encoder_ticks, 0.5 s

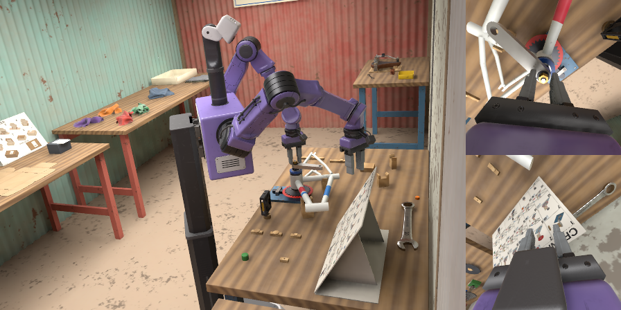R joints 153 39 19 111 -31 -72 -64, 471 -281 282, 0 0 -100, 90 43 0, 39. L joints 156 -13 20 131 15 -26 117, 355 125 179, 0 0 -100, -100 -8 0, 29. Torso joints 828. Base. Camera -73 -1657 933, 8 93 -35, 98 -13 -13
3783,2488,2265,3310,1697,1234,1321,39,3820,1898,2275,3538,2217,1755,3381,29,828,0,0,2048

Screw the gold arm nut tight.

3783,2489,2265,3310,1697,1234,1320,39,3824,1888,2273,3539,2244,1753,3498,0,828,0,0,2048
